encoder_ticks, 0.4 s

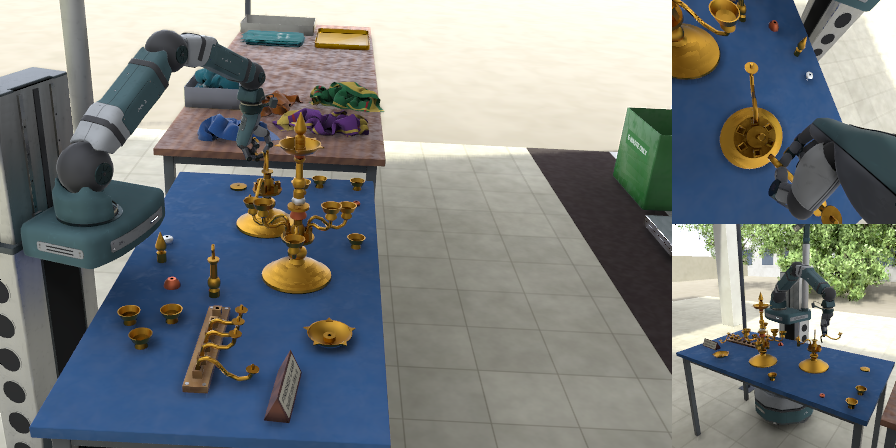R joints -79 47 69 64 -147, 213 612 194, 42 43 -80, -56 -57 -60, 0, tips 18 35 106, 19 53 109, 6 45 63. Torso joints 582. Base. Camera 1007 -1254 931, -26 87 -42, 95 31 4
1152,2583,2831,2777,378,0,18,35,106,19,53,109,6,45,63,582,0,0,2048

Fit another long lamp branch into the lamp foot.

1178,2672,2648,2834,807,0,21,48,99,22,38,98,6,45,63,582,0,0,2048
